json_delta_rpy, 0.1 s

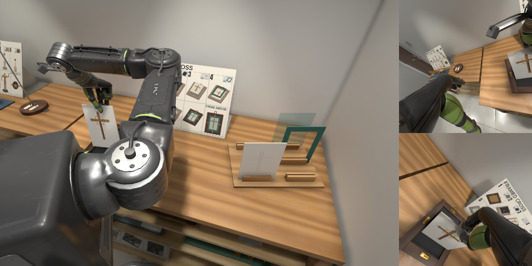R 527 -107 200, -22 -2 -97, 86 -47 -19, 0, tips 15 40 124, 23 54 125, 6 53 125, -10 43 56, -22 41 51. L 447 172 312, 0 0 -100, -100 0 0, 96, tips 15 12 123, 21 -106 124, 4 -106 125, -13 -107 122, -28 -104 102. Base. Camera -202 -248 630, 72 -24 -65, -31 -95 0

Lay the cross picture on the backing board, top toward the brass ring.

{"right": {"position": {"x": -0.4, "y": -0.4, "z": -0.1}}}
